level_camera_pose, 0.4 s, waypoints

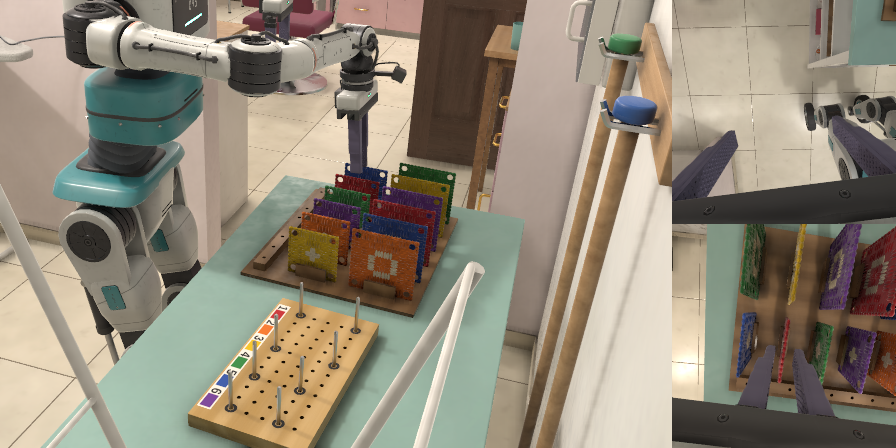R 84 636 1433, 8 100 -3, -34 0 -94, 25. L -118 553 1850, 0 100 0, -17 0 -99, 128. Base. Camera 775, 3 48 88, 100 -6 0
R521659608508600497466500406025 L471638712500600500483500401128 B500500500

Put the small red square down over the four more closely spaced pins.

R521671608509600497466500406025
